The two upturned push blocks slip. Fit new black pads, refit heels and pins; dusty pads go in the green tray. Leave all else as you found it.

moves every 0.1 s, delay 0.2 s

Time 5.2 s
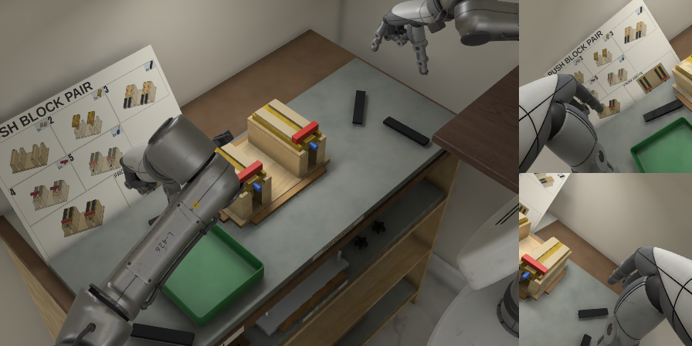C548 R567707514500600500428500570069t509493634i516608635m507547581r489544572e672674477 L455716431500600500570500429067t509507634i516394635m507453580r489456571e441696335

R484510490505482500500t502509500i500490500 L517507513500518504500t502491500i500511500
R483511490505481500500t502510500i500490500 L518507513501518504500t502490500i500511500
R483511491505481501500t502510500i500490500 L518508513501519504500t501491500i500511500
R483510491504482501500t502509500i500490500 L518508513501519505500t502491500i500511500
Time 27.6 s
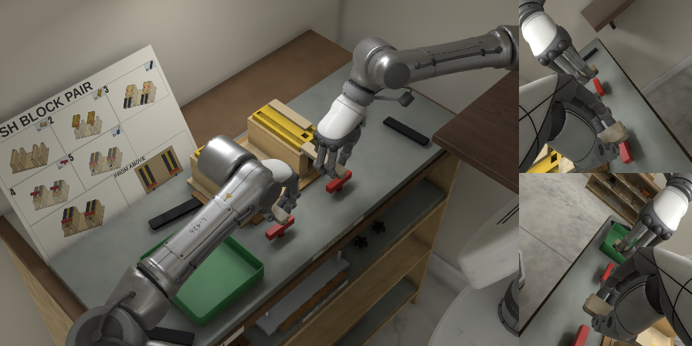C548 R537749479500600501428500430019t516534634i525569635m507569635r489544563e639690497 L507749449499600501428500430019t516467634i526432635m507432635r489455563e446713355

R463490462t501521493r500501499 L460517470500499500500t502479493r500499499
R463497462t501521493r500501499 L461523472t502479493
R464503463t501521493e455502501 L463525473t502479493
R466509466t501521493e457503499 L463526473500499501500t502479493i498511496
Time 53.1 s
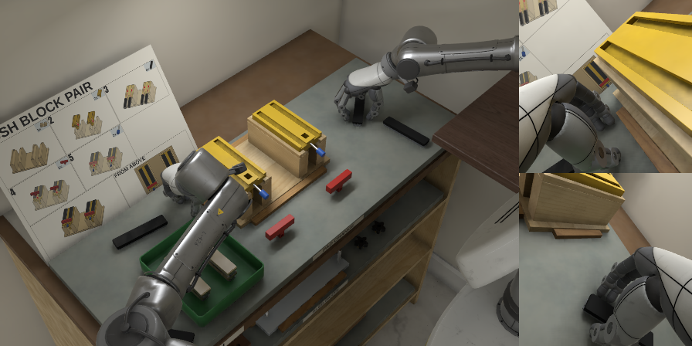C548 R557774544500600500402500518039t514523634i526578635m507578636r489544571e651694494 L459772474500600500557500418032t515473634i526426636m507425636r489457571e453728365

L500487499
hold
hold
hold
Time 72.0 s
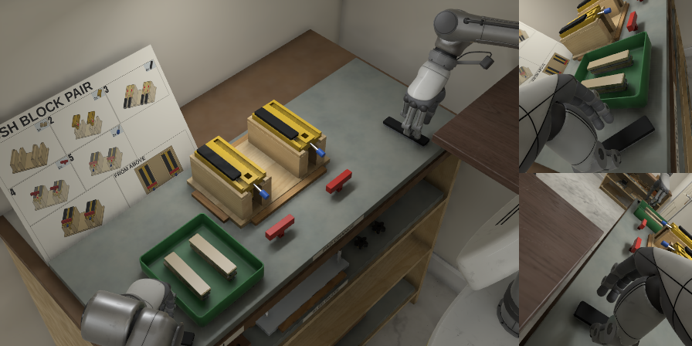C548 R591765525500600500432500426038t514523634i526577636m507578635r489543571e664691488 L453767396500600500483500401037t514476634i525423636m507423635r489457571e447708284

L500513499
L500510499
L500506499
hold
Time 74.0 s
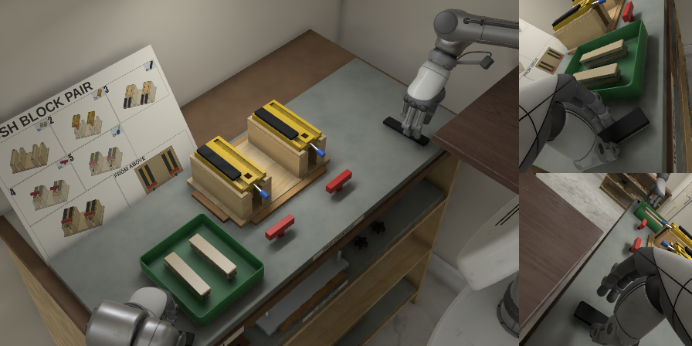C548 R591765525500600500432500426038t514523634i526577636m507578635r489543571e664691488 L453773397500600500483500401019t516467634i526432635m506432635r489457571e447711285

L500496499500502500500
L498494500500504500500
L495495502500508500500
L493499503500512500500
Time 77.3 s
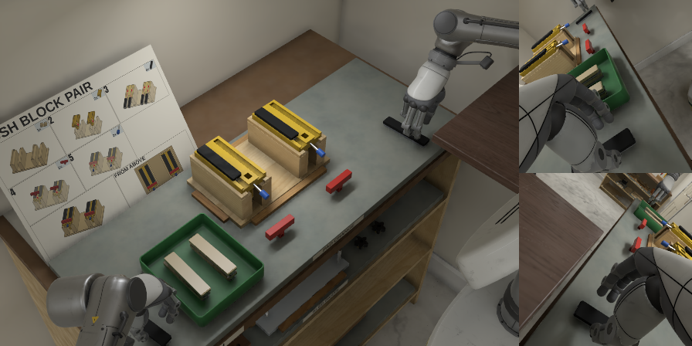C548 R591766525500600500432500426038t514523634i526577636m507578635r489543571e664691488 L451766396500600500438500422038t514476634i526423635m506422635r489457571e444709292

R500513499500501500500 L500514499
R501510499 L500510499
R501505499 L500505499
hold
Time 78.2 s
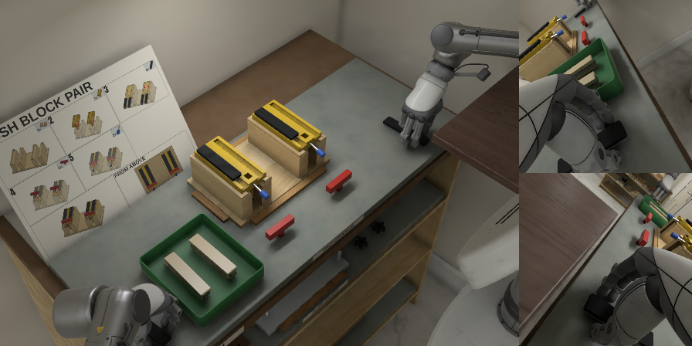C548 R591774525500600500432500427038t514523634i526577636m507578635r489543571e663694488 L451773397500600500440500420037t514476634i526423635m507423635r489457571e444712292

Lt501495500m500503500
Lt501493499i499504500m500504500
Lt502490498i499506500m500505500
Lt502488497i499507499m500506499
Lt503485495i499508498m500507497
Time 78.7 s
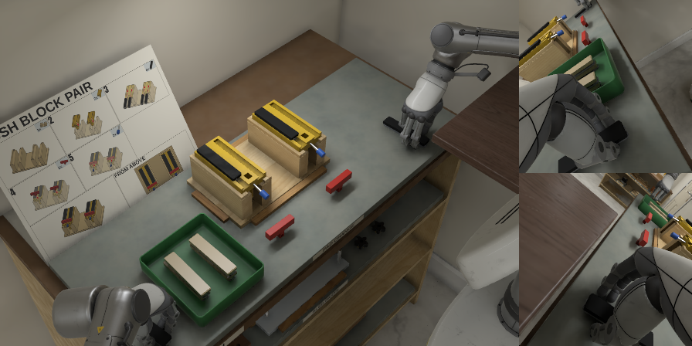C548 R591773525500600500432500427038t514523634i526577636m507578635r489543571e663694488 L451773397500600500440500420021t516467635i525430636m506430636r489457571e444712292

Lt503484494i500508497m500508496
Lt503484494i500506497m500508495
hold
hold
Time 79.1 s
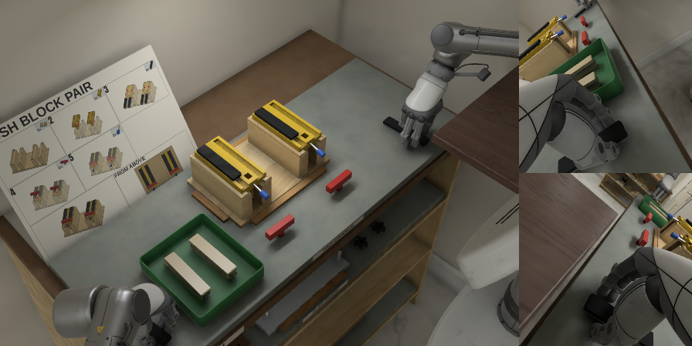C548 R591774525500600500432500427038t514523634i526577636m507578635r489543571e663694488 L451773397500600500440500420019t516467635i525431636m507431636r489457571e444712292

Rt501507501i499493500m499493500
Rt502512501i499491500m499491500
hold
Rm500496500
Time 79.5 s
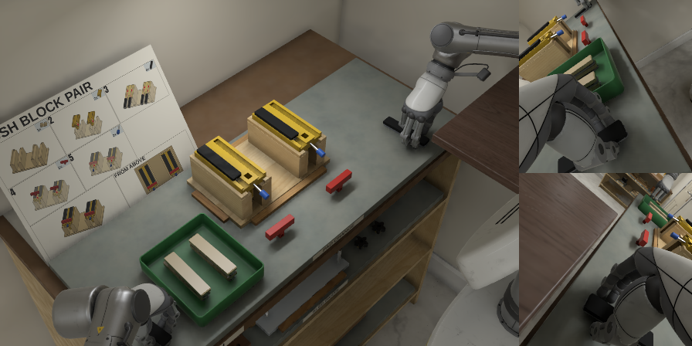C548 R591773525500600500432500427031t515527634i525574636m507574636r489543571e663694488 L451773397500600500440500420019t516466634i526431635m507431635r489457571e444712292

Rt501506499i500497499m500497500
Rt502509498i500496499m501496499
Rt502512496i500494498m501494498
Rt503514495i499494497m501493497
Rt503516494i499492497m499492496
Rt503517494i498492497m498491496
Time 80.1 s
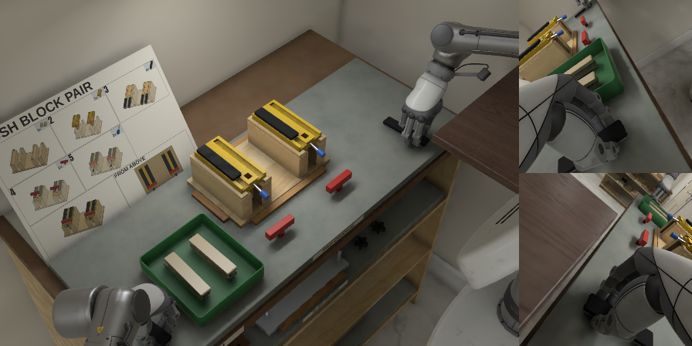C548 R591773525500600500432500427020t516533635i525569636m507570636r489543571e663694488 L451773397500600500440500420019t516466634i526431635m507431635r489457571e444712292

hold
hold
hold
R499491498500499500500 L501491499500501500500
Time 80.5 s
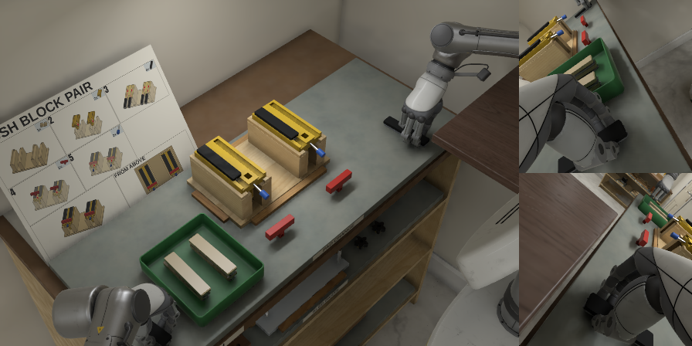C548 R591774525500600500432500427019t516534634i525569635m506569635r489543571e663694488 L451773397500600500440500420019t516466634i526431635m507431635r489457571e444712292

R496484495500498500500 L503482501500502500500
R487479487501495500500 L509470507500505500500
R477479478501491500500 L516462513500508500500
R468477471501487500500e492500503 L520455518500511501500e493487525
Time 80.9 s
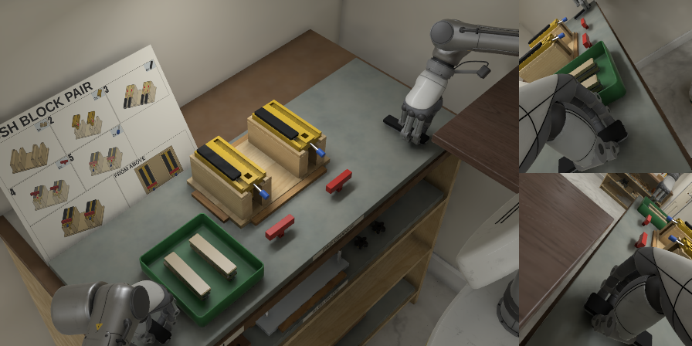C548 R590772525500600500432500426019t516534634i524569635m506569635r489543571e663693488 L451771397500600500439500421019t516466634i526431635m507431635r489457571e444711293

R463476467500485501500e480497509 L524455521500512501500e493487531
R462476465500484500500e485497505 L530460526500513500500e493491539
R461475465500484500500e473499511 L535468530500514500500e494496546
R462476466500485500500e469499512 L539479534500514500500e496500551
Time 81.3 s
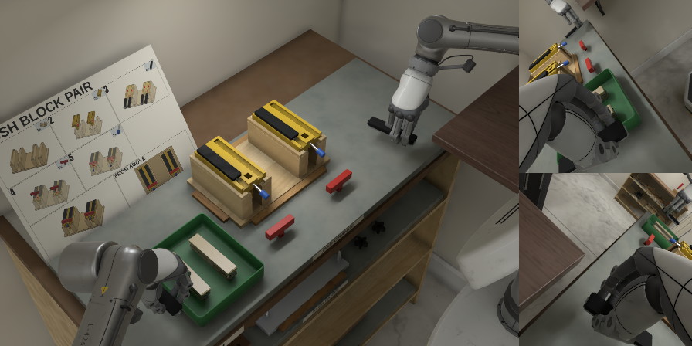C548 R578762514500600502445501416019t516534634i524569635m506569635r489543571e659691490 L459753404499600500428499430019t516466634i526431635m507431635r489457571e442706301

R463477467500485500500 L542488536500513500500e498504555
R468480471501487501500 L543495537501513500500e500506556
R472483478501489501500 L543498537501513500500e503506556
R479490490500494500500 L544499537501512500500e507506556
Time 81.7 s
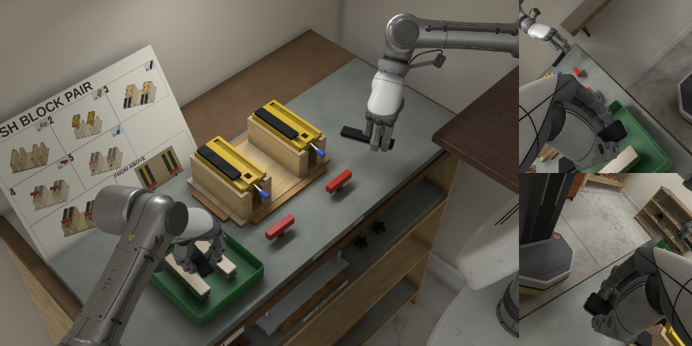C548 R563753501500600502465502406019t516534634i524569635m506569635r489543571e648690494 L474744418498600500416499445019t516466634i526431635m507431635r489457571e440705321

R485496500499497500500 L544500537501512501500e511505557
R492499503 L543503538501512501500e515505557
L542505536501512500500
L537506532501511500500
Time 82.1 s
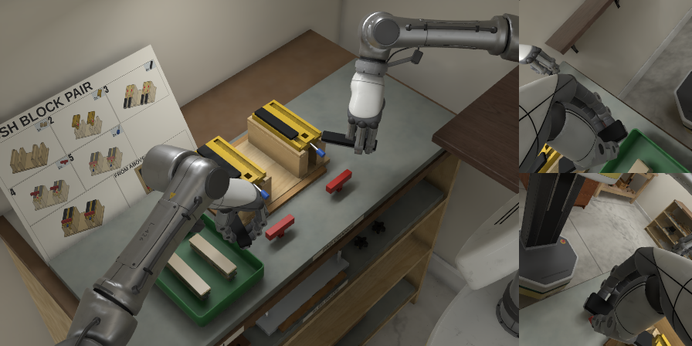C548 R553748496499600503475503403019t516534634i524569635m506569635r489543571e639690497 L492744433498600500408498461019t516466634i526431635m507431635r489457571e443707345

L528507527501509500500
L513506521501505500500
L501504515501502500500
L496501507
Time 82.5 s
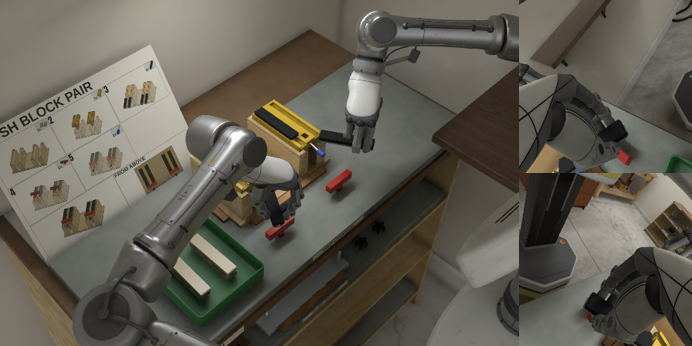C548 R553748496499600502475502403019t516534634i524569635m506569635r489543571e638690497 L507747447498600500403498476019t516466634i526431635m507431635r489457571e450709365

hold
hold
L500499498501500500500
hold
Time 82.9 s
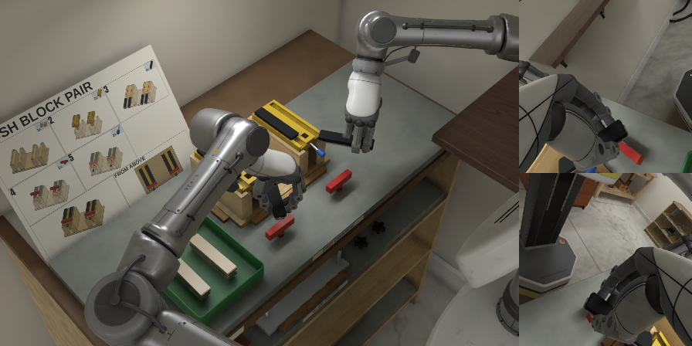C548 R552748496499600502475502403019t516534634i524569635m506569635r489543571e638690497 L507748452498600501402498478019t516466634i526431635m507431635r489457571e452710369

hold
R498501502501498501500 L497501501501500499500
R496504505501497502500 L494504504501500498500
R496506504500497501500 L494506503501500498500
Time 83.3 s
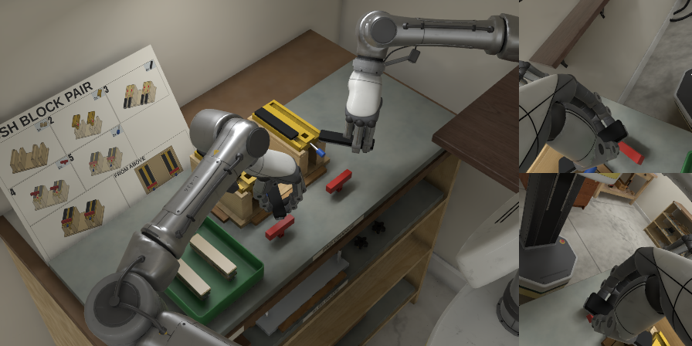C548 R553748496499600502476502403019t516534634i524569635m506569635r489543571e638690497 L506748452498600501402498478019t516466634i526431635m507431635r489457571e452710368

R499505502500499500500 L497506500
R502503499500502500500 L500504497500497500500
R503500497501506500500 L502500496500494500500
R500499493500512500500 L506498498500488500500e496497493
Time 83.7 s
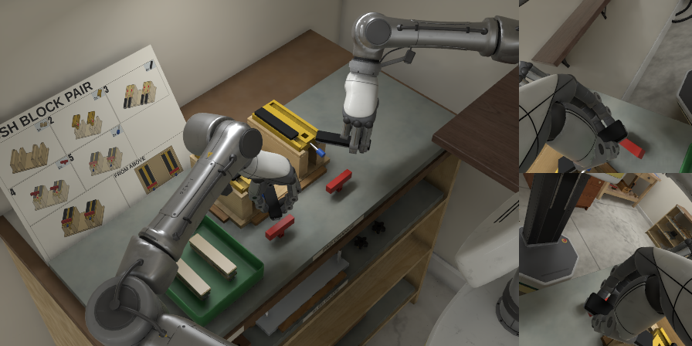C548 R551751499498600503478502402019t516534634i524569635m506569635r489543571e637692497 L505751454500600502402500478019t516466634i526431635m507431635r489457571e452712368

R496498489500517500500 L509498502501483500500e497497495
R493498486500519501500 L512499505501481500500e498495497
R491498486500520501500 L513499507500481500500
R490499487500520500500 L512499508500481500500
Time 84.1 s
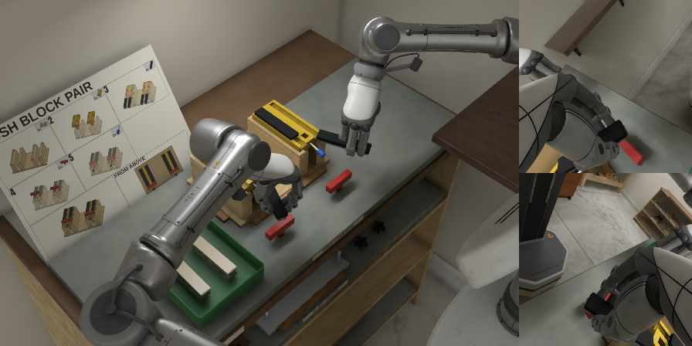C548 R551751496498600503461502408019t516534634i524569635m506569635r489543571e640691496 L507751454499600502408500460019t516466634i526431635m507431635r489457571e451711366

R489499488500518500500 L511499509501481499500
R488498491500516501500 L508499510501483499500
R488498493500513501500 L505499510501487500500
R493498496500508501500 L503499506501492500500
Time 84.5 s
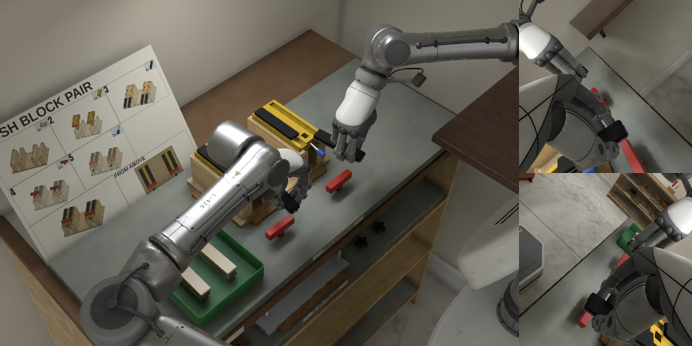C548 R547751491500600504438503421019t516534634i524569635m506569635r489543571e644690495 L512751458499600501422500437019t516466634i526431635m507431635r489457571e451709366

L502499501501497500500
hold
hold
R495498504499501501500t500502499i501500500m501499499 L495498504501500498500t500498500i500501500m500501500
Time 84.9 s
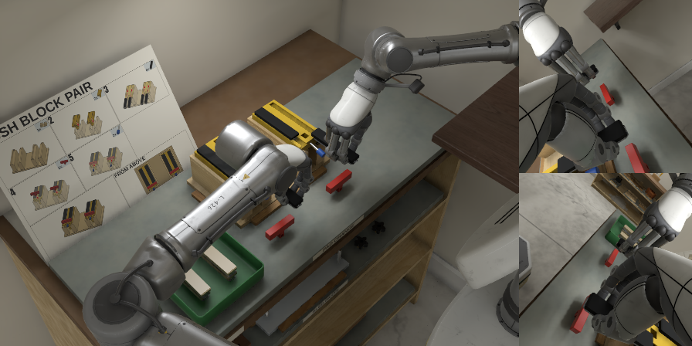C548 R544751490499600503431502428019t516534634i524569635m506569635r489543571e645689495 L513751460499600502428501430019t516466634i526431635m507431635r489457571e451709367

R489498510497501501500t501511497i501496499m501495498r500500498 L489498510501500497500t501489497i499505498m499505498r500500498
R482498517t502520494i500492498m500491496r500500497e477505507 L482498517500500497500t502480494i499510497m499509497r500500497
R477499521t502523492i499490497m500489495r500500497e471507508 L477499522t502476492i499511497m499511496r500500497
R478499521t502522493r500500497e471506507 L478499521t502477492r500500497
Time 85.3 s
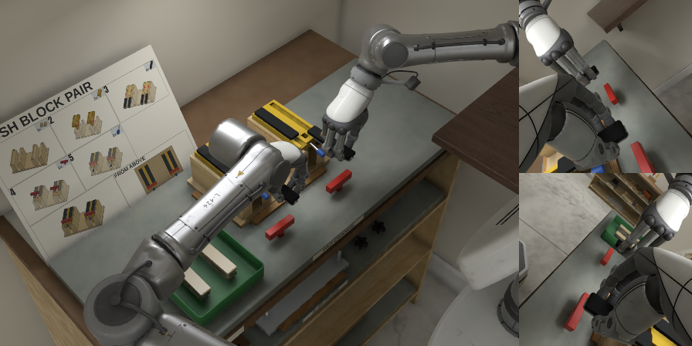C548 R541750493498600501430499428020t516534634i525570635m507569635r489543570e643690496 L510750463502600503428503430020t516467634i525431635m507431635r489456570e452710367

R482499517t502521493r500500497 L483499516t502478492i498511497r500500497
R490498509t502521493m499489496r500500497 L491499509t502478493r500500497
Rt502521493r500500497 L496499503t502478493r500500497
Rt503521493r500501497 Lt502478493r500499497
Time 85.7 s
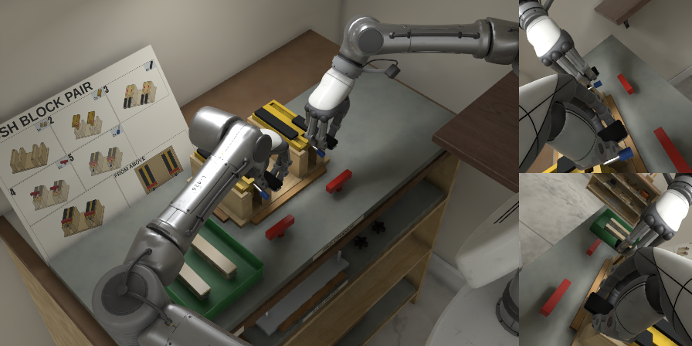C548 R534750501498600500430499428019t516535634i526570635m507569635r489543566e633692498 L503750471503600502428503430019t516465634i526431635m507431635r489456567e454710372

Rt503521493r500501497 Lt502478492r500499497
Rt502516495i499492498m499491497 Lt501483495i499508498m500508497
Rt501506498i500497499m500497499r500499501 Lt500494498i500503499m500503499r500501501
Rt500499500i500501500m501500500r500499502 Lt500501500i500499500m500499500r500501502
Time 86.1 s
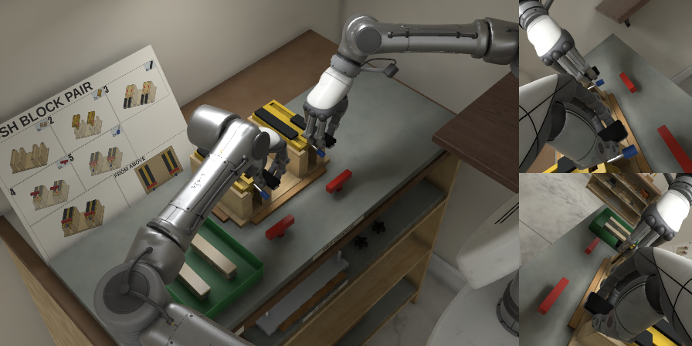C548 R533750502498600501430499428019t516535634i526570635m507569635r489544562e632692498 L502750472503600502428503430019t516466634i525431635m506431635r489455562e454710372

Rm500501500
Ri500501500 Li500499500m500499500
Rt500500499i500501500m500501500 Lt500501500i500499500m500499500
Rt500498500i500503500m500503500 Lt500503500i500497500m500497500
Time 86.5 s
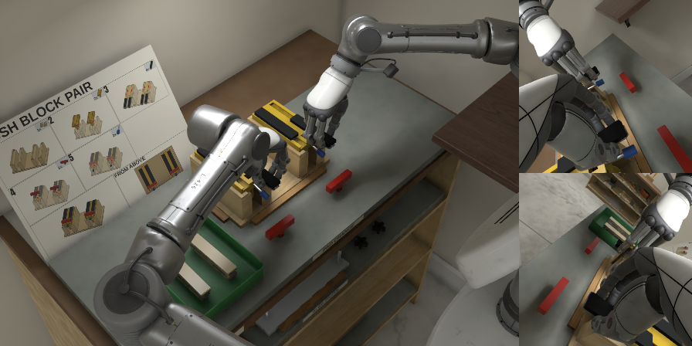C548 R533750502498600501430499428022t516532634i526571635m507570635r489543564e632692498 L502750472503600502428503430022t516468634i525429636m507429635r489456564e454710372

Rt499493500i500506500m500506499r500500502 Lt499508500i500494500m500494500r500500502
Ri500505500r500500505 Li500495500m500495500r500500505
Ri500502500m500502500r500500506 Lt499504500i500498500m500498500r500500505
Lr500500504
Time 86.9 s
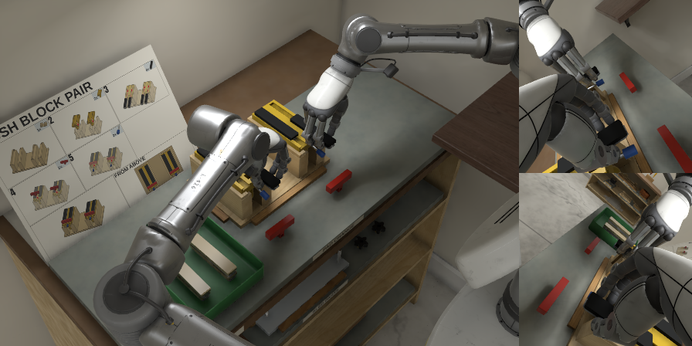C548 R533750502498600501430499428031t515528634i526576635m507575635r489543565e632692498 L502750472503600502428503430032t515473634i525425636m507425635r489457565e454710372

Rr500500503 Lr500500503
R501498497 L501499497
R508496490500502499500 L506497493499500502500
R516494482500503498500 L512495487498500503500
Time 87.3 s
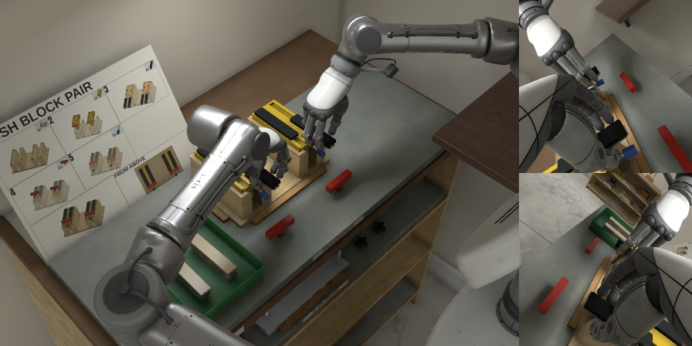C548 R533750502498600501430499428035t514526634i526576635m507576635r489543571e632692498 L502750472503600502428503430035t514475634i525424636m507424635r489457571e454710372

R521495478 L517495482
R520497477499501500500 L519497479
R516499481 L516499481
R514499486 L514500486
